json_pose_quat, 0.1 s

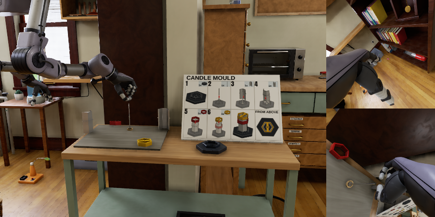R 319 -358 149, 4 -48 -87, 100 9 0, 6, tips 16 32 109, 22 62 109, 5 44 74, -11 40 66, -27 38 59. L 299 223 95, 0 0 -100, -100 0 0, 96, tips 15 12 123, 26 -105 124, 5 -106 125, -16 -106 122, -40 -102 103. Base. Camera -806 -1152 443, 85 47 -24, 48 -88 -2
{"right": {"position": [0.319, -0.358, 0.149], "rotation": [0.184, 0.652, 0.715, -0.170], "gripper": 0.006, "thumb": [0.016, 0.032, 0.109], "index": [0.022, 0.062, 0.109], "middle": [0.005, 0.044, 0.074], "ring": [-0.011, 0.040, 0.066], "little": [-0.027, 0.038, 0.059]}, "left": {"position": [0.299, 0.223, 0.095], "rotation": [0.001, 0.707, -0.707, 0.000], "gripper": 0.096, "thumb": [0.015, 0.012, 0.123], "index": [0.026, -0.105, 0.124], "middle": [0.005, -0.106, 0.125], "ring": [-0.016, -0.106, 0.122], "little": [-0.040, -0.102, 0.103]}, "base": [0.000, 0.000, 0.000]}

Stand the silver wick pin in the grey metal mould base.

{"right": {"position": [0.317, -0.359, 0.140], "index": [0.022, 0.062, 0.110], "ring": [-0.011, 0.040, 0.065]}}
